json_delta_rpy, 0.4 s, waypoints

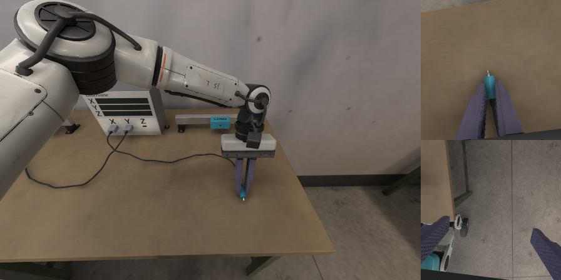R 428 -410 415, 0 0 -100, 0 -100 0, 128. L 395 -39 17, -30 -6 -95, -19 98 0, 14. Base. Head 10 42. Camera 152 14 418, 73 13 -67, 17 -98 0

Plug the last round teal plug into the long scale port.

{"left": {"position": {"x": 2.8, "y": 50.7, "z": 77.0}, "rotation": {"roll": -0.3, "pitch": 1.2, "yaw": -23.9}, "grip": 0.00}}
